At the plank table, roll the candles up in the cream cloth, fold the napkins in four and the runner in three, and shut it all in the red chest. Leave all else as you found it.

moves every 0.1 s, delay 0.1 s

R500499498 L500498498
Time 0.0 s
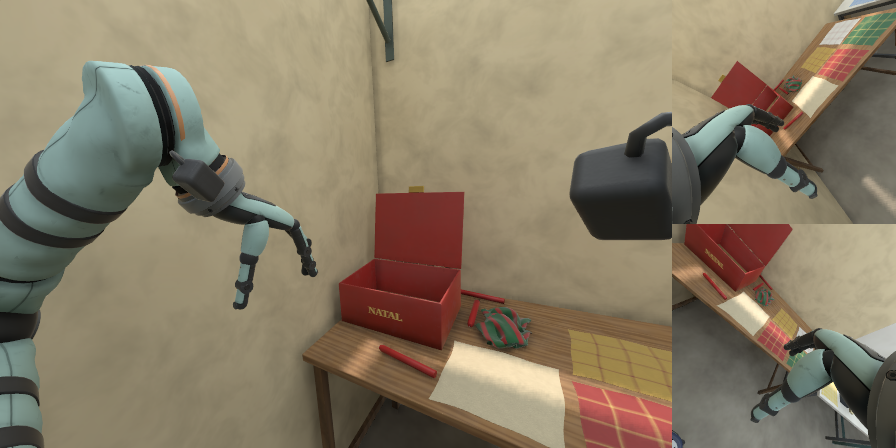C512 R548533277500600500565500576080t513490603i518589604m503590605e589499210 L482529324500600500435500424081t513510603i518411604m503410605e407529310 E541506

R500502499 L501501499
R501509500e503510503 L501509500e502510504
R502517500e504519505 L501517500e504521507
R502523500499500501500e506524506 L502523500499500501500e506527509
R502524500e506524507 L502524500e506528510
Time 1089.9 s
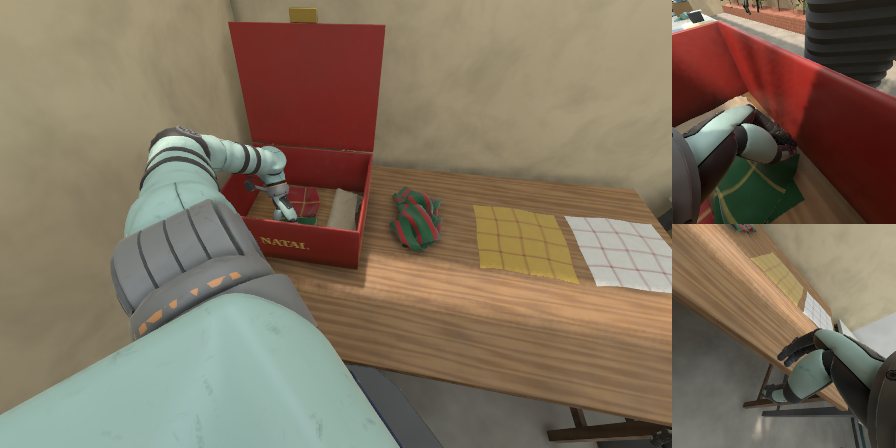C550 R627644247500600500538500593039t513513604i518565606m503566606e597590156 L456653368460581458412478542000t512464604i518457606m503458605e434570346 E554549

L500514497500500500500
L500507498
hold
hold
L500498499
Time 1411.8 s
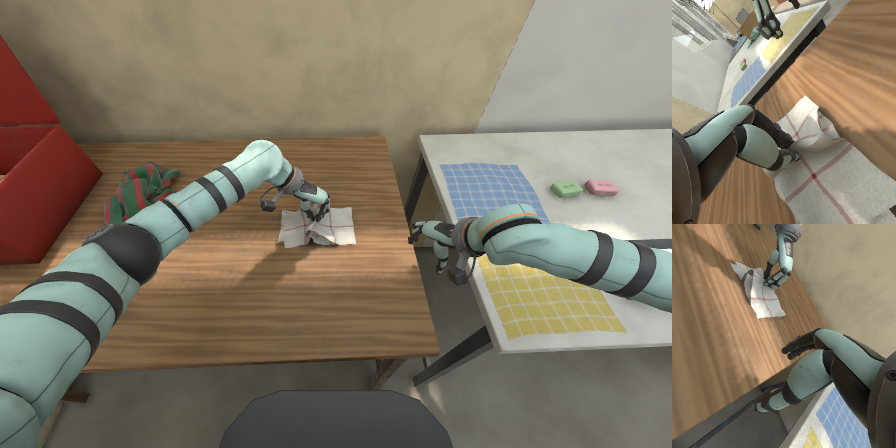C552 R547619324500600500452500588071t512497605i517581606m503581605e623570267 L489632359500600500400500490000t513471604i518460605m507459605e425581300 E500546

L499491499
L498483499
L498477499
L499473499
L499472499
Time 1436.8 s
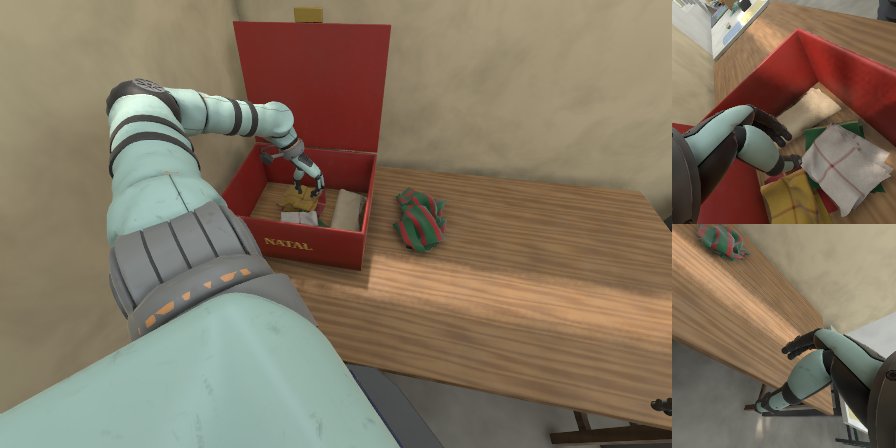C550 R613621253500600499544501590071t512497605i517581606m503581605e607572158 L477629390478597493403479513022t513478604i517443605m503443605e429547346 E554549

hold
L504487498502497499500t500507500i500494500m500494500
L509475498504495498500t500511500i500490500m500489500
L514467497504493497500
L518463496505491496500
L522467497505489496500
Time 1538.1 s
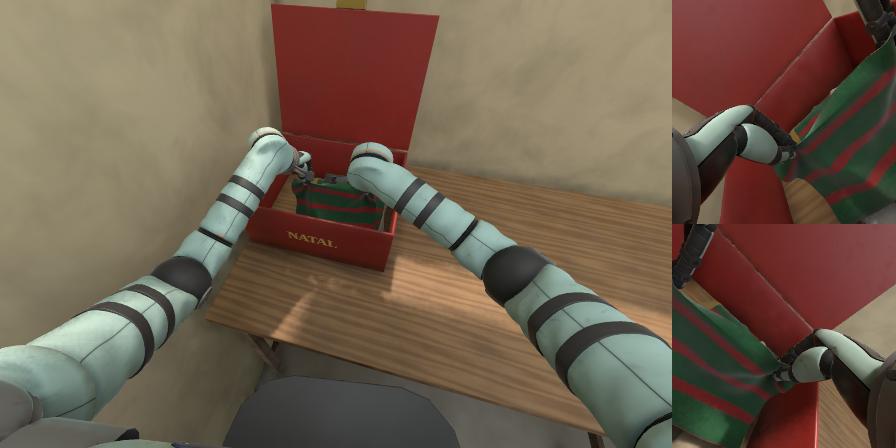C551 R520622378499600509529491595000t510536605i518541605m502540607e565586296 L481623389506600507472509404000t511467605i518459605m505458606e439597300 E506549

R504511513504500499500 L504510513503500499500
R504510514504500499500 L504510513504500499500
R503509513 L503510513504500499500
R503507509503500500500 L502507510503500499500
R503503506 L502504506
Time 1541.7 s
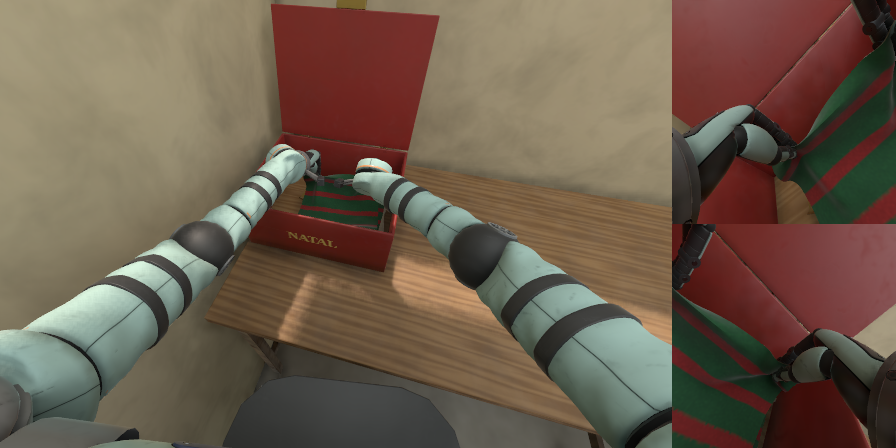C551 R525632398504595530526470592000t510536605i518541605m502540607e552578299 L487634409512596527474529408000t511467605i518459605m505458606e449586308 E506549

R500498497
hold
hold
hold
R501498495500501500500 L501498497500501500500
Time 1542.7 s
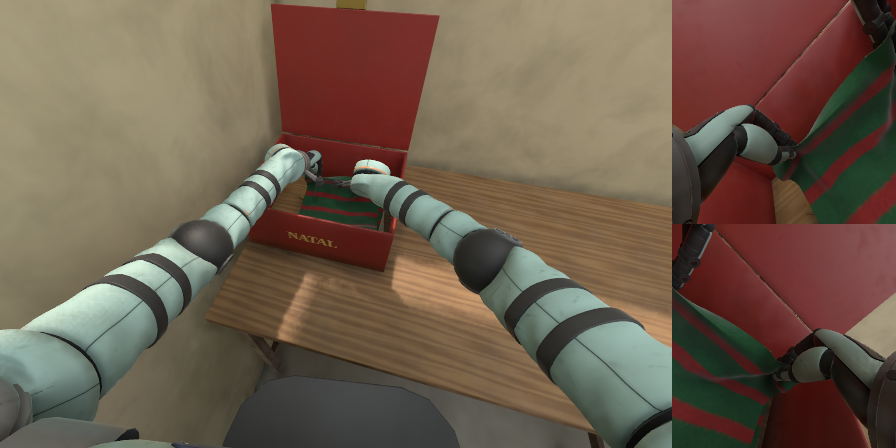C551 R526633395505596527532473591000t510536605i518541605m502540607e554581298 L488634408513596524468527409000t511467605i518459605m505458606e449585309 E506549

R501499492499503501500 L502498496499503500500
R501499494 L501498496
R501498496500501500500
R501498498
L500498498
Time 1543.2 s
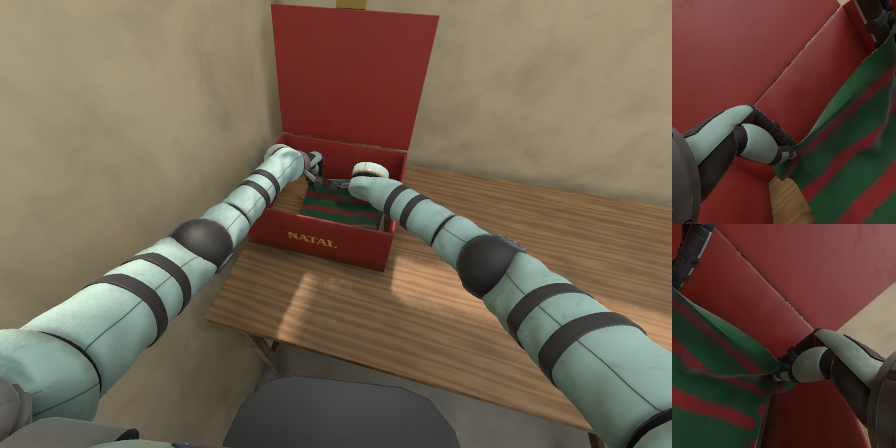C551 R526633393506596526535474590000t510536605i518541605m502540607e555583298 L488634407513596523465526410000t511467605i518459605m505458606e448585309 E506549

hold
hold
R499494493498499501500 L499494492498500501500
R497490488496498501500 L497490487496499502500
R496487485495498501500e512500500 L495487483495498502500
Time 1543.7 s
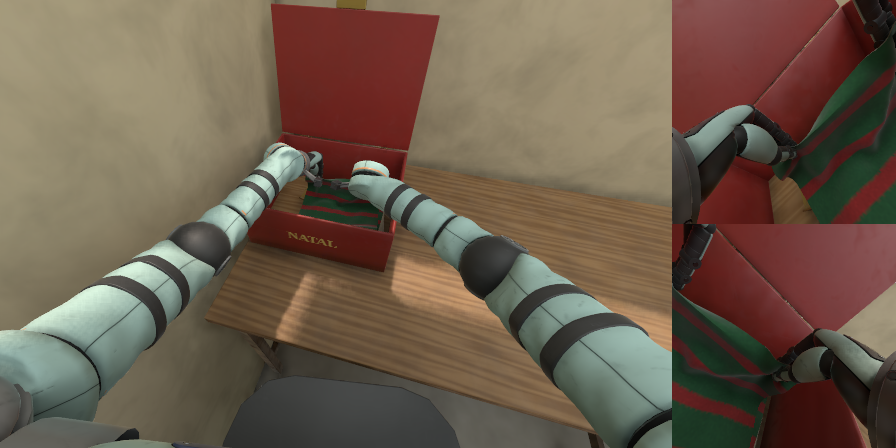C551 R525631390504597523534477591000t510536605i518541605m502540607e558584297 L488633405512597520466523409000t511467605i518459605m505458606e446588307 E506549

R495485483494498502500 L495486480495498502500
R496483482494498502500 L494485480495499502500
R496483483496498501500 L494484481495499502500
R496483484497499501500 L495483481496499501500
R496482484497499501500 L496482482497499501500
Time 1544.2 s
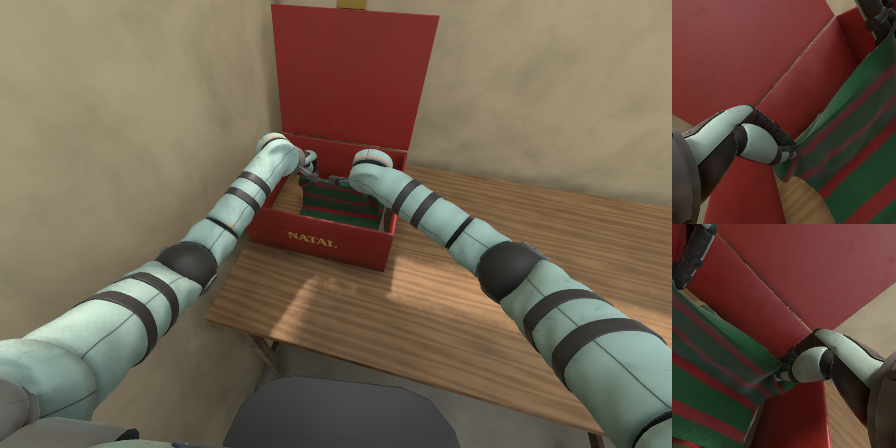C551 R522623381501599515531485594000t510536605i518541605m502540607e564586296 L484625395508599512468515406000t511467605i518459605m505458606e439595302 E506549

R496482484497499501500 L496482482498499501500
R496482484497499501500 L495482482498499501500
R497482484 L495482483497499501500
R497481485499499500500 L496482483
R497481486 L497480484
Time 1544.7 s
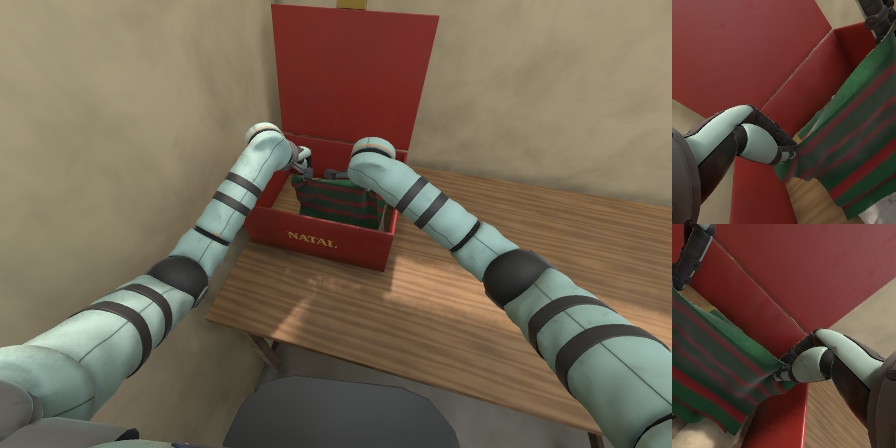C551 R520614373499599511529489595000t510536605i518541605m502540607e567588295 L481616386507599509470511405000t511467605i518459605m505458606e436599299 E506549

R497481486501500499500 L497479485500500500500
R497480486e500500500 L498479486501500499500
R497479486501500500500e500498501 L498479486502500499500e494501499
R497480486502500500500e502496502 L497479485
R497481487502500499500e504493504 L497480486501500500500
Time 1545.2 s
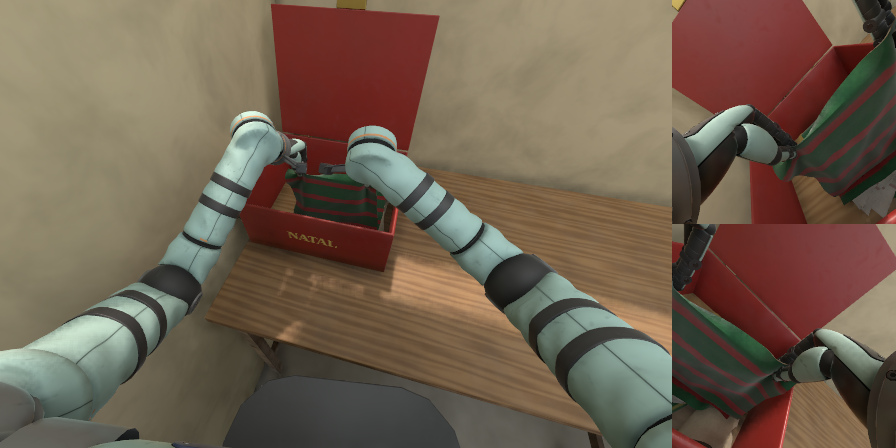C551 R518603366500599514529486595000t510536605i518541605m502540607e567588294 L479605378508599512470514406000t511467605i518459605m505458606e433600297 E506549

R498484489e501494504 L498483489
R499489492e499498502 L499488492
R500494496 L500493496500500500500
hold
hold
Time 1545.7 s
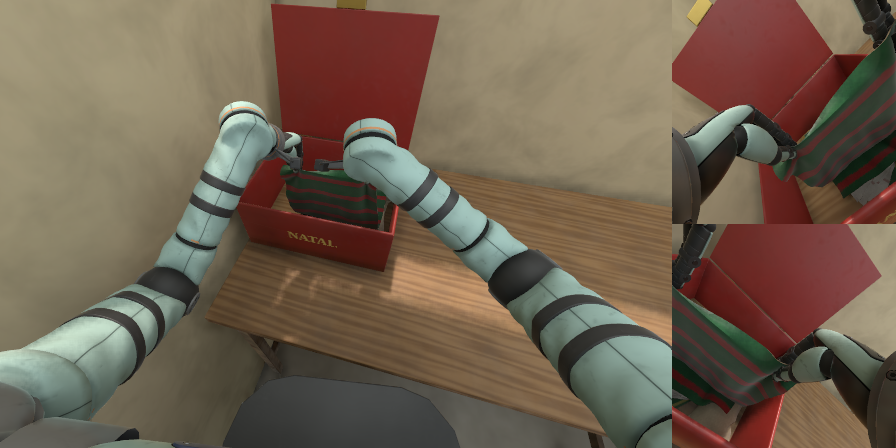C551 R517598363500599515529486595000t510536605i518541605m502540607e568587295 L479600375508599513470514406000t511467605i518459605m505458606e433600297 E506549

hold
hold
R500498499
L500499499
R500499499
hold
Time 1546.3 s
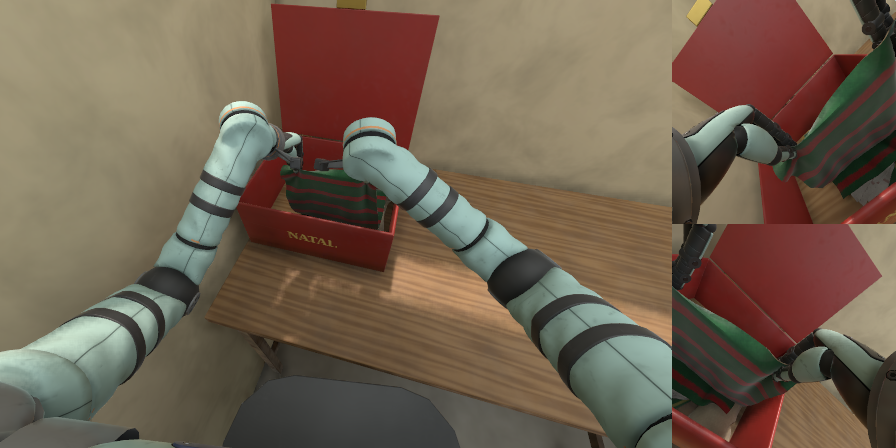C551 R517598363501599515529486595000t510536605i518541605m502540607e567587295 L479600375508599512470514406000t511467605i518459605m505458606e433600297 E506549

L501498499
hold
hold
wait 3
R501503499501501500500 L500504499
R501509500 L501509500
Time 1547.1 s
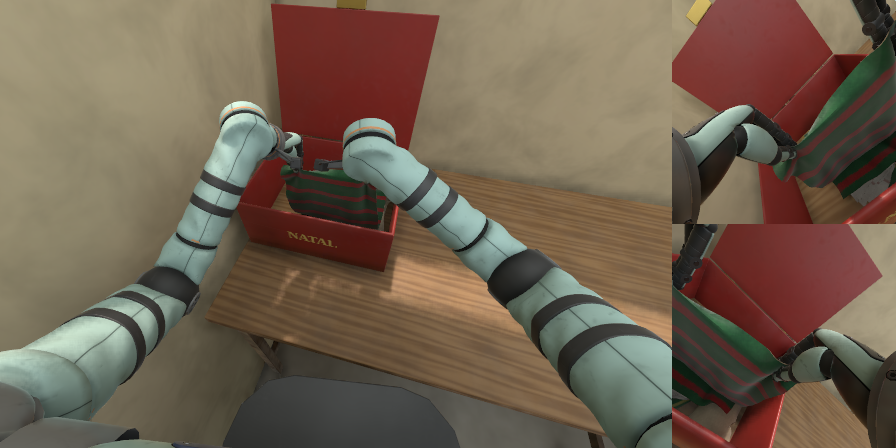C551 R517599363501599515529485595000t510536605i518541605m502540607e568587295 L479600375508599512470514406000t511467605i518459605m505458606e432601297 E506549

R502513502499501501500 L502512503
R503514504497501501500 L503515506498501501500
R503515506497500501500 L503516508497501501500
R503514508497500501500 L503514509497500501500
R504513509 L504513510498500501500
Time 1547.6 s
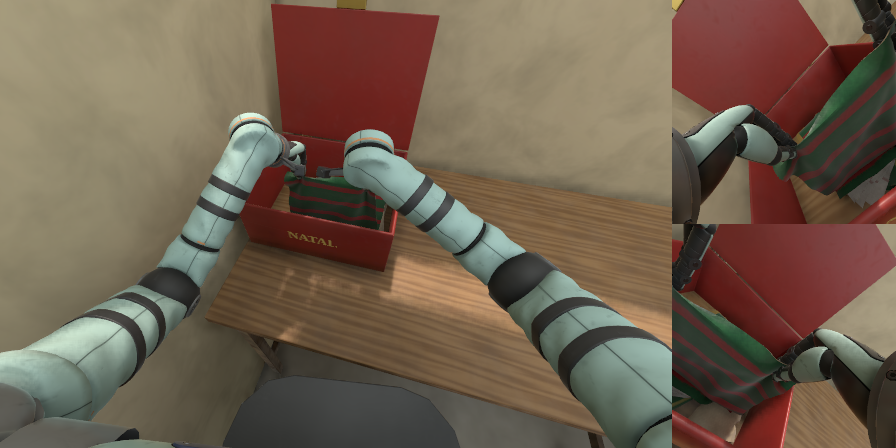C551 R518607366500599511531489595000t510536605i518541605m502540607e568588295 L480609378507599509469511405000t511467605i518459605m505458606e434600297 E506549

R504513509499501501500 L504513510499501501500
R504513509499501501500 L504513510499501500500
R504512509499501500500 L503512510499500500500
R504512510499501500500 L503512510499500500500
R503513510499500501500 L504512511499501500500
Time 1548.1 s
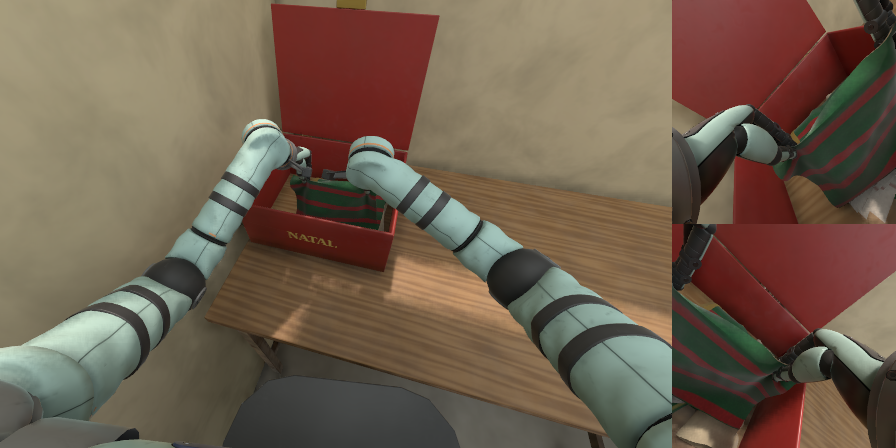C551 R520616372499600508532492594000t510536605i518541605m502540607e567586295 L482617385506600505468507405000t511467605i518459605m505458606e436597300 E506549

R503512510499500501500 L504512511
R504511510 L504512511500501501500
R504511510 L504511512501501500500
R505511511502501500500 L505510512
R505510512 L505509512502500499500
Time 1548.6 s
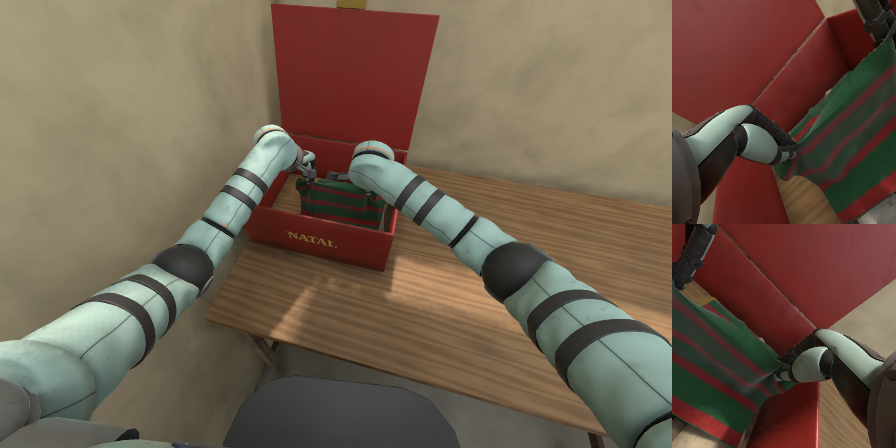C551 R522623378499600507533494594000t510536605i518541605m502540607e565585297 L484625392506600504467506406000t511466605i518459605m505458606e440593304 E506549

R504509512502501499500 L504509513503501499500
R504509511503501499500 L504510513503501500500
R504509512504501499500 L505509513503501499500
R505509512504501499500 L505508513505501498500
R505509511505501499500 L504508512506500498500
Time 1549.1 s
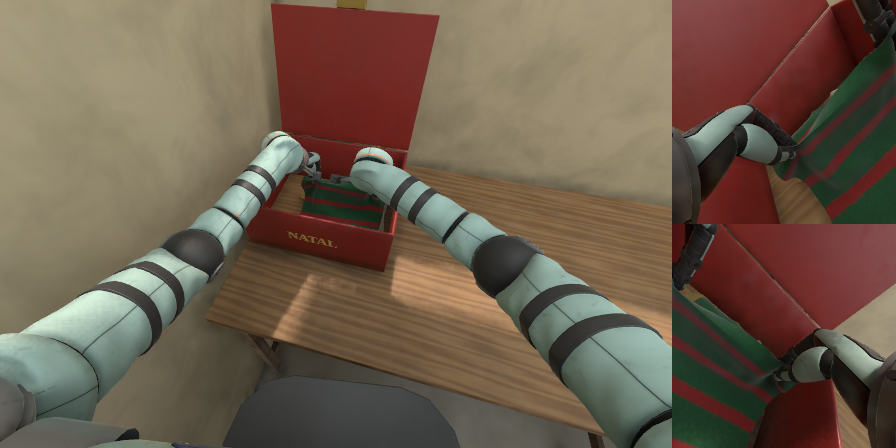C551 R524630386501599512535488593000t510536605i518541605m502540607e560582298 L487631400508599509465511407000t511467605i518459605m505458606e446587308 E506549

R503506508505501499500 L504506509505500499500
R502503505503500499500 L503503505
R502501502 L501500501
R501499499501500500500 L500498499501500499500
hold
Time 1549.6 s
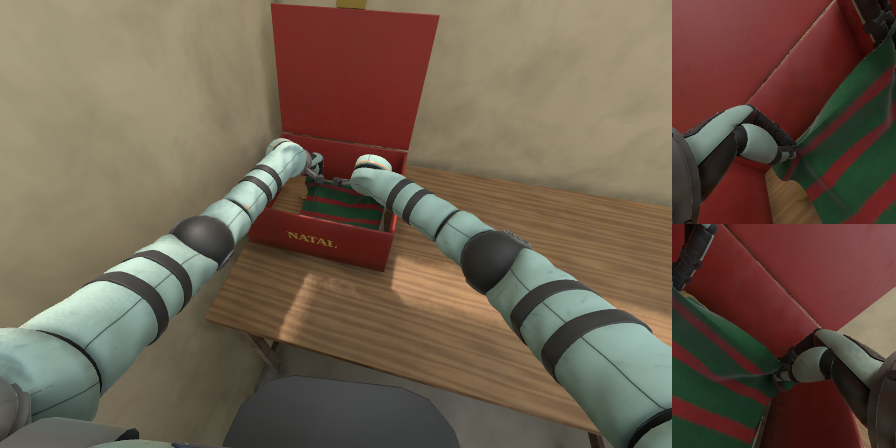C551 R526633390502598517535483592000t510536605i518541605m502540607e557581298 L488635405510599514465517408000t511467605i518459605m505458606e449584309 E506549

hold
hold
hold
L500497497
hold
L499498497
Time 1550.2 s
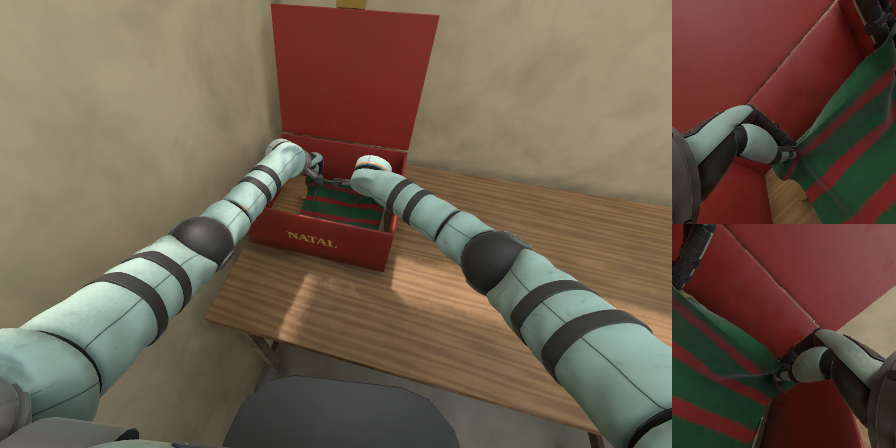C551 R526633390502598518535483592000t510536605i518541605m502540607e557581298 L488634405510598515465517408000t511467605i518459605m505458606e449585309 E506549

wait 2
Rt506530486m502489493 Lt505472486i498518491
Rt504518492i498491495m501498496 Lt504483492i499508496m499502497
Rt503494499i500510501m500512500 Lt502505499i500486502m499486500
Rt503481500i500524500m500525499 Lt502520500i500475501m498475501
Rt503473500i500522500m501521499 Lt502524500i500474500m499478500
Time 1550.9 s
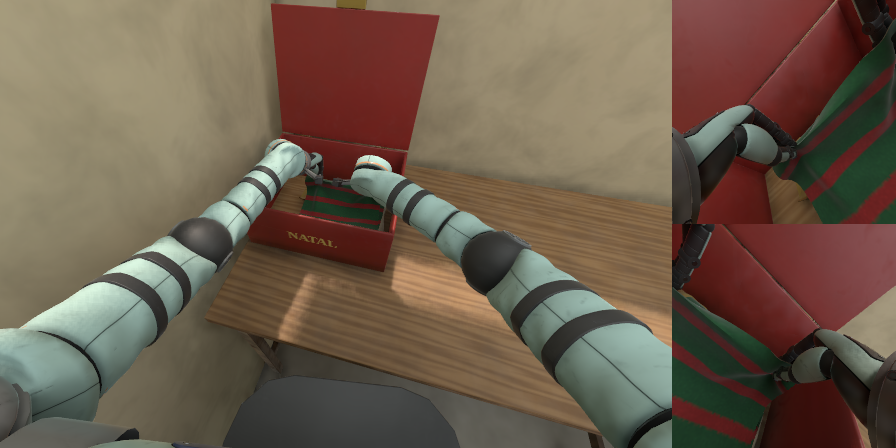C551 R526633390502598518535483592000t511536604i518545605m502547606e557581298 L488634405510598515465517408002t512467604i518454606m504451605e448585309 E506549

Rt502475500i499520499
Rt500487499i499509499m501508499 Lt500509500i500493499m500495499
Ri500504500
Rt499500500
hold
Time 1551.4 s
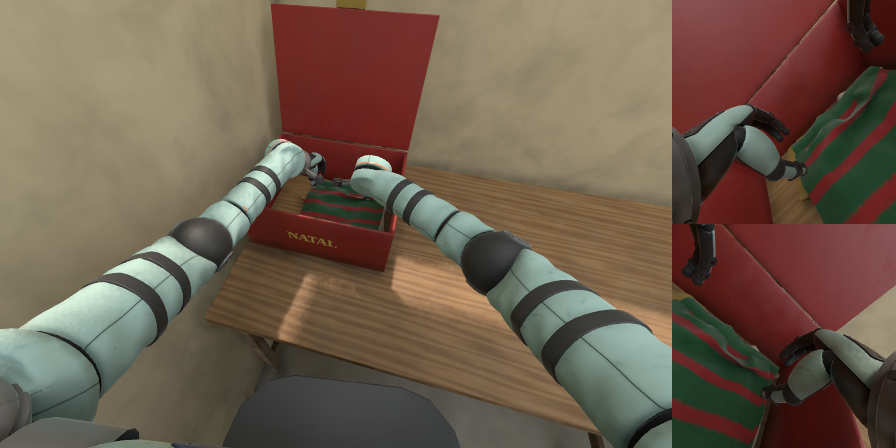C551 R526633390502598518535483592044t513511604i518568605m504568605e557581298 L488634405510598515465517408044t513489605i518432605m504433605e448585309 E506549

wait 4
L500497498
R501495501501500499500 L501494501502500500500
R501491504503500499500 L501490504503500500500
R501488506504499499500 L501487505504499499500
R502486507504499498500 L501484505505499498500
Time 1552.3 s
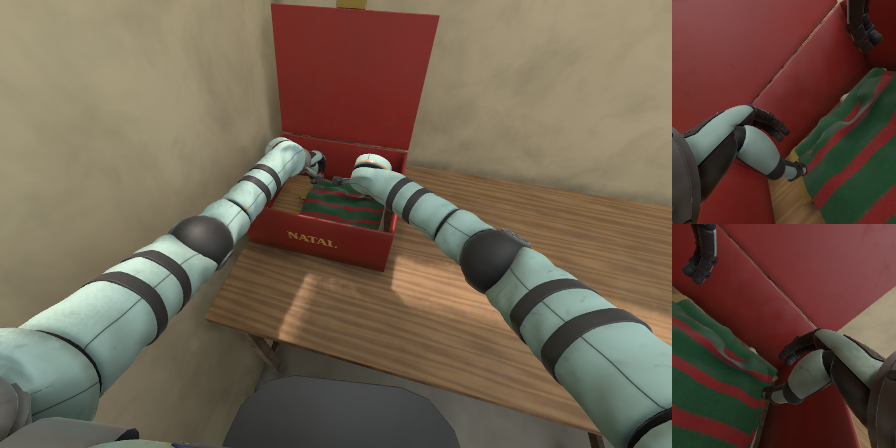C551 R526631392503598520535480592044t513511605i518568605m504568605e557580299 L488632407510598518465520408044t513489605i518432605m504433605e449584310 E506549

R502484505503499499500 L500482502503499499500
R501483503502499500500e503491504 L499481500502498500500
R500482501502498499500 L499481498
R500481500 L499481497501499500500
R499482498500498500500 L498481495500498500500
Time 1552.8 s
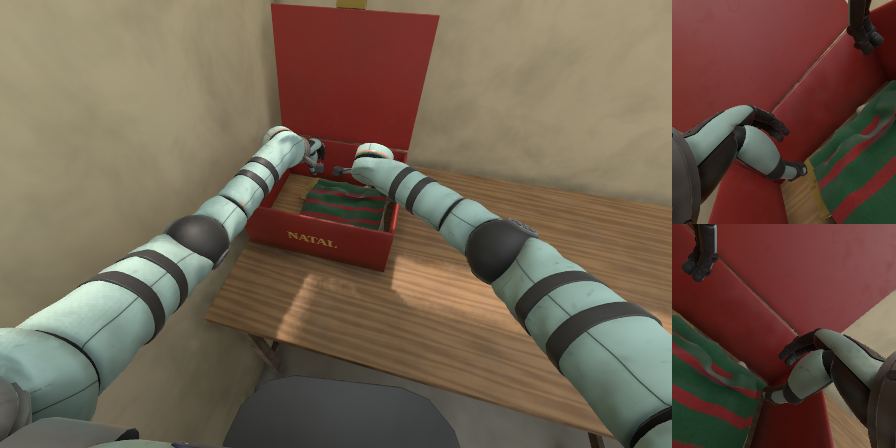C551 R526623395505597525532475591044t512511605i518568605m504568605e559577301 L488623408511597522468525409044t513489605i518432605m504433605e446584309 E506549

R498483496499498501500 L497482494498498500500
R498483494497499501500 L496483492497499500500
R497483493496499501500 L497483491497499501500
R497483492497499501500 L497483491497499501500
R497484492497499501500 L497483491497499501500
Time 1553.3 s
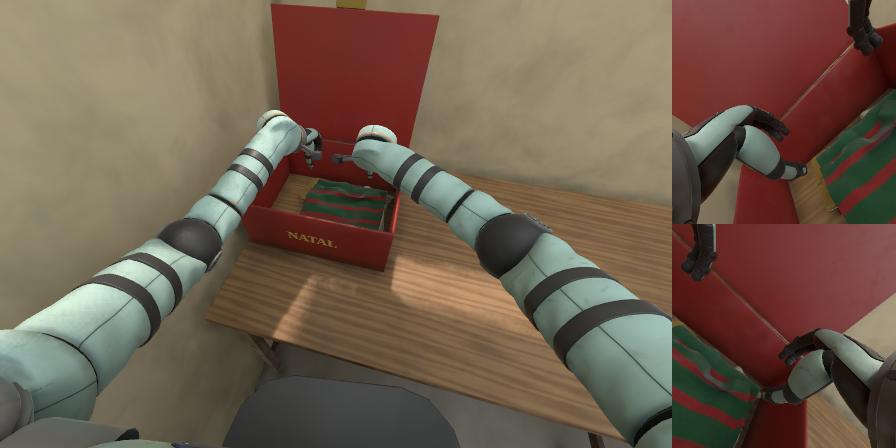C551 R525614393503598521529479593044t512511605i518568605m504568605e562575301 L486614405510598519471521407044t513489605i518432605m504433605e443586309 E506549

R497484492497499501500 L496483491497499501500
R497484492497499501500 L496484491497499501500
R498487494497499501500 L497487493497499501500
R499491496 L498491495
R500495497 L500494497
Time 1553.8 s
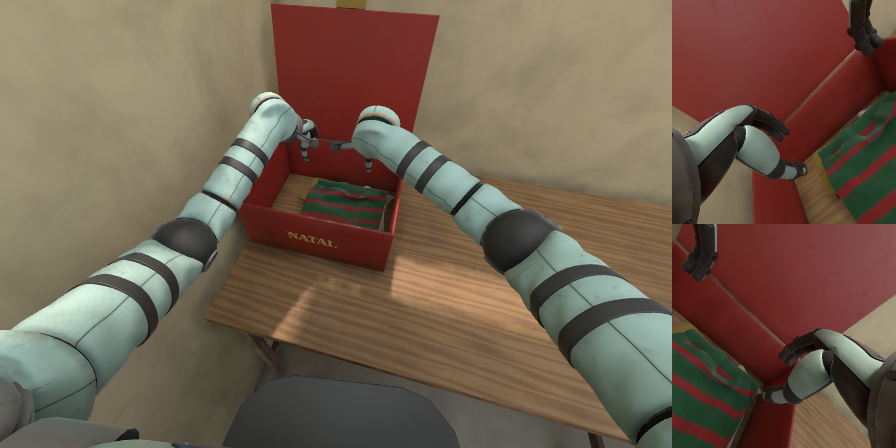C551 R523607390501599516528485595044t512511605i518568605m504568605e563574302 L484607401508599514472516405044t513489605i518432605m504433605e442585309 E506549

R500497498
hold
hold
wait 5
R506496489499498499500t500494500i500505500m500505500 L502488496502499500500t500502500i500498500m500498500
R513493479499496498500t500491500i500508500m500508500e526508494 L504476494506499500500
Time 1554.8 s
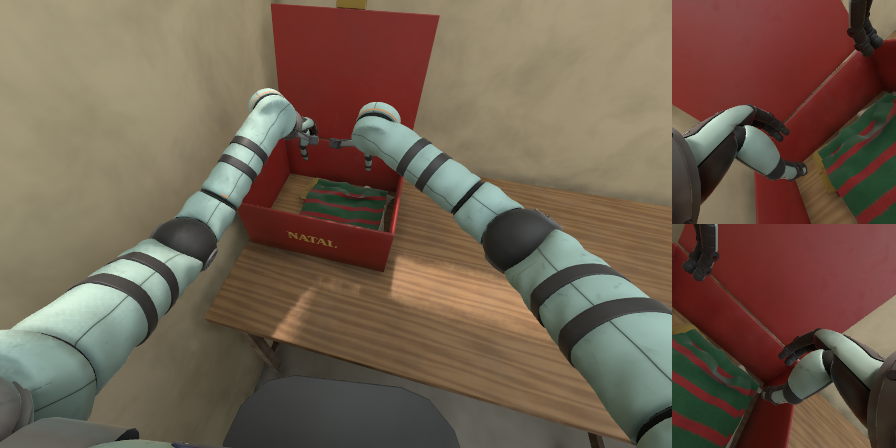C551 R523606389501599515528485595044t512511605i518568605m504568605e565575301 L484606401508599514472516405044t513489605i518432605m504433605e442585309 E506549

R519492471499495498500i500508500 L505467492508498499500m500498500
R522493466499494498500 L506462490509498499500
R524495464498494499500m500502500 L507460492510498499500
R525498465497494499500 L507460495509498499500
R524501466496494500500 L508460499507499499500
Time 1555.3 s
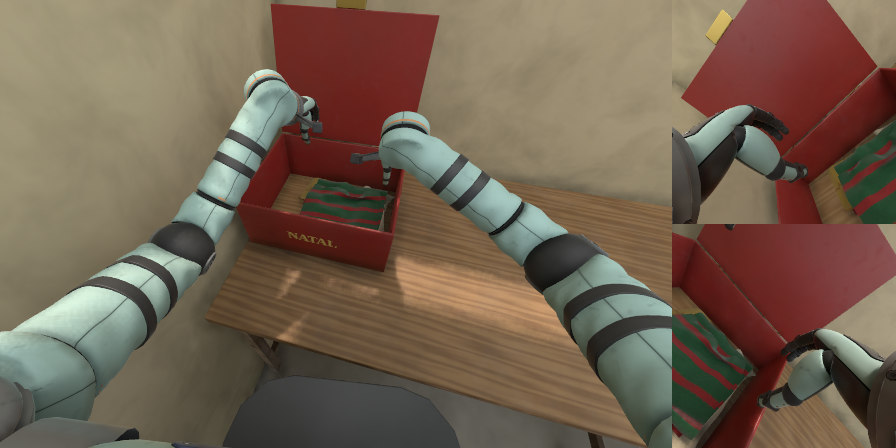C551 R534603373502599514517486598061t512502605i518576605m504576605e584582293 L487586398509595530476532408048t513491605i518430605m503430605e441586309 E506549

R524502467496495500500e533506481 L508461502506500499500
R525503467496494500500 L508460503505500499500
R525503466496494500500 L508461504504500499500
R525502465497494500500 L509461505504500499500e506475511
R524503466497494500500 L509460505505500499500
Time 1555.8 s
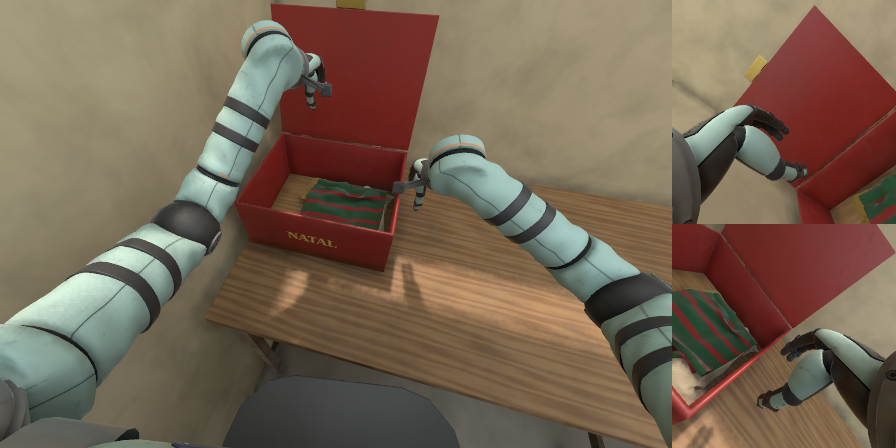C551 R547605354501600509506491599061t512502605i518576605m504576605e603586280 L492565400510591539477541412048t513491605i518430605m503430605e445575314 E506549

R524503466496494500500 L508460505505500499500
R524502466496494499500 L508461505505500499500
R524503466496494500500 L508461505505500499500
R524503467496494500500 L507462504505500498500
R524502466497494500500 L506470503504500499500
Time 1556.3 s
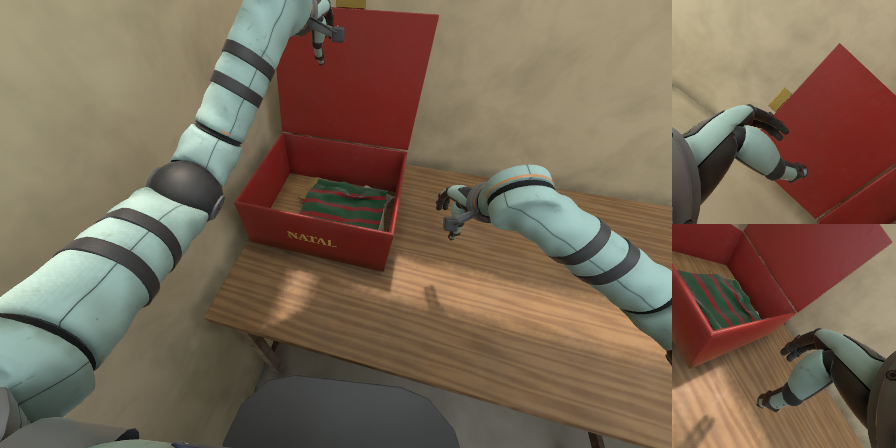C551 R560607336500600504494496600061t512502605i518576605m504576605e619583263 L497544404512587547478549415048t513491605i518430605m503430605e450560318 E506549

R523502467497494500500 L503479502503500499500
R518502474497496500500 L500488500
R512501482498497500500
R506500491
R501499497
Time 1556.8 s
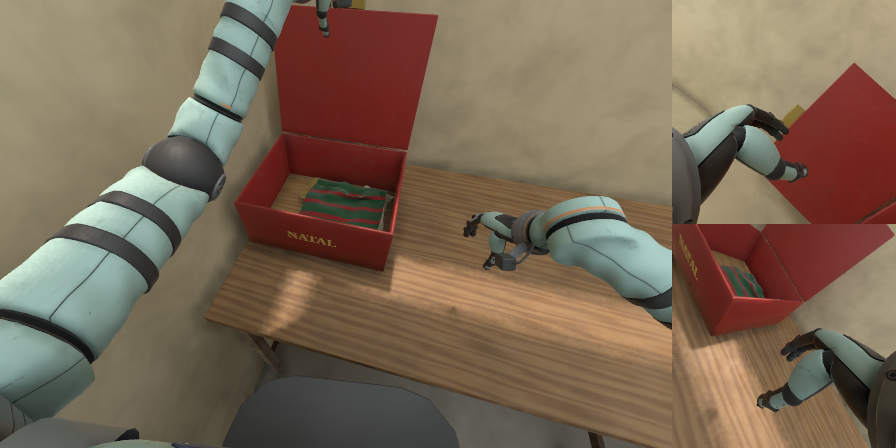C551 R570609323500600500485499599061t512502605i518576605m504576605e627578249 L498536406513586550479552417048t513491605i518430605m503430605e451556319 E506549

hold
hold
hold
hold
R498498499
L497499499
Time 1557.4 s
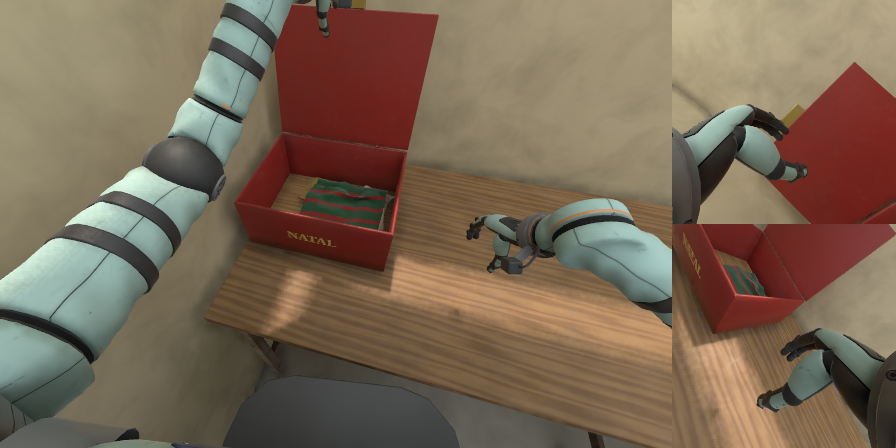C551 R570609322500600500485500599061t512502605i518576605m504576605e627578249 L498536406513586550479552417048t513491605i518430605m503430605e451556319 E506549

L497499499
hold
hold
L497498498
L495498498500499500500 B500499499
L491498499 B500497497
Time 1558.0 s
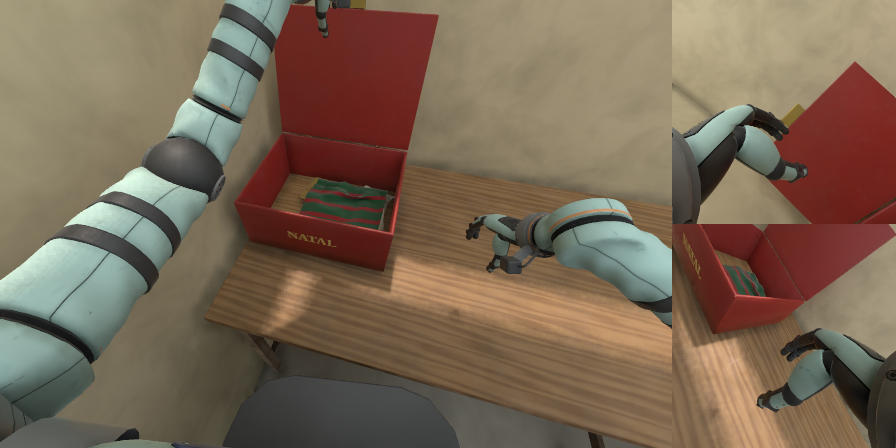C551 R570609322500600500485500599061t512502605i518576605m504576605e627578249 L497536406513586550479552417048t513491605i518430605m503430605e451557319 E506549

L488499500 B499495495
L486499500500499500500 B499493494
L484498498500498500500 B500491493
L480498499500498500500 B499490492
L477499501500498500500 B499489491
